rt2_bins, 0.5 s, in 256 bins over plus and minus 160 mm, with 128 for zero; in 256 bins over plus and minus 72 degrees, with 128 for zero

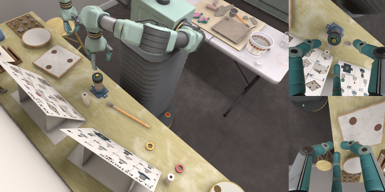R 334 -363 193, 0 0 -100, 82 -57 0, 20, tips 0 -18 146, 16 9 147, -16 9 147. L 402 -53 247, 0 1 -100, -90 43 0, 79, tips 0 48 147, 41 -24 147, -41 -24 147. Base. Camera 807 523 989, -46 -32 -83, -68 73 10

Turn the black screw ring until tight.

1 128 128 128 128 128 128 219 128 128 128 128 128 128 128 128 128 128 128 128 128 128 128 112 128 128 128 128 128 128 128 128 128 128 128 128
